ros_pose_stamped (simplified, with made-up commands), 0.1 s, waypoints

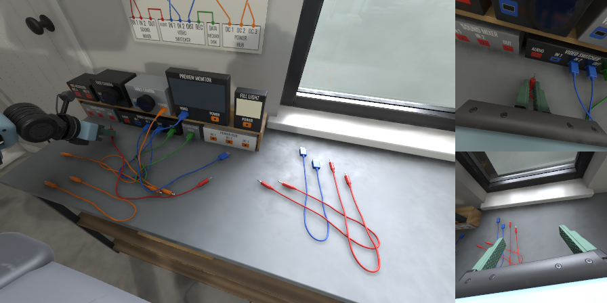R 505 -344 264, 69 11 -71, 15 -99 -1, 110. L 571 549 32, 71 -1 -70, -1 -100 0, 10. Base. Head 17 46. Camera 230 24 432, 67 21 -72, 29 -96 0
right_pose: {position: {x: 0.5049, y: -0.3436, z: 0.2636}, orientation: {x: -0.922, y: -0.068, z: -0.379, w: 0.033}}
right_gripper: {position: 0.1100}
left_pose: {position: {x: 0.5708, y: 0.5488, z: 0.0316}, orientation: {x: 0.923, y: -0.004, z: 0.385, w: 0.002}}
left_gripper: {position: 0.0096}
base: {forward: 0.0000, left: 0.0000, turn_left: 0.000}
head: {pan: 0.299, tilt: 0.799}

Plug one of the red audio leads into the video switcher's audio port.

right_pose: {position: {x: 0.5055, y: -0.3435, z: 0.2639}, orientation: {x: -0.922, y: -0.068, z: -0.379, w: 0.033}}
left_pose: {position: {x: 0.5741, y: 0.5489, z: 0.0253}, orientation: {x: 0.924, y: -0.003, z: 0.384, w: -0.002}}
left_gripper: {position: 0.0000}
base: {forward: 0.0001, left: 0.0001, turn_left: -0.001}
head: {pan: 0.294, tilt: 0.799}
